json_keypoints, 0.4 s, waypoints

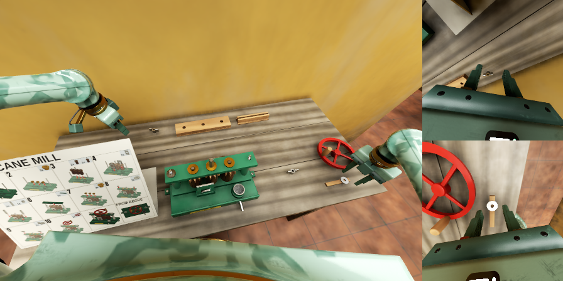R 390 -497 54, -2 0 -100, -87 -49 1, 43. L 481 360 151, 13 -7 -99, 49 87 0, 46. Base. Camera 125 4 622, 57 4 -82, 6 -100 0
{"right": {"points": [392.8, -497.1, 173.6, 417.8, -481.0, 53.2, 363.0, -512.0, 54.1]}, "left": {"points": [465.7, 368.5, 269.7, 497.4, 388.8, 151.1, 465.2, 331.6, 150.9]}, "base": [0.0, 0.0, 0.000]}

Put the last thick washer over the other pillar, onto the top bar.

{"right": {"points": [393.0, -494.1, 160.3, 418.0, -479.1, 39.7, 363.2, -510.1, 40.9]}, "left": {"points": [465.7, 368.6, 269.5, 497.3, 388.9, 151.0, 465.1, 331.7, 150.7]}, "base": [0.1, -0.1, 0.000]}
